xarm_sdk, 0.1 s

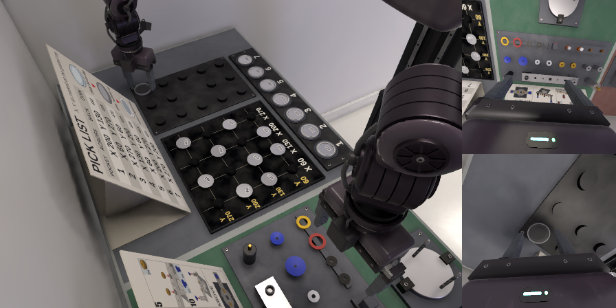R 518 -472 36, 0 0 -100, -70 71 1, 64. L 417 285 237, 0 0 -100, 0 100 0, 110. Base. Camera 658 396 742, -28 -55 -79, -88 47 -2
right.set_servo_cartesian([518.3, -472.3, 36.4, 179.7, -0.1, -135.4])
right.set_gripper_position(492)
left.set_servo_cartesian([417.2, 285.1, 236.5, -179.9, -0.1, -180.0])
left.set_gripper_position(850)
base.move(0.0, 0.0, 0.0)

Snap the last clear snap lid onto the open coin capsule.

right.set_servo_cartesian([518.4, -472.6, 28.2, 179.8, 0.0, -135.5])
left.set_servo_cartesian([417.1, 285.2, 236.5, -179.9, -0.1, -180.0])
base.move(-0.1, -0.2, 0.0)
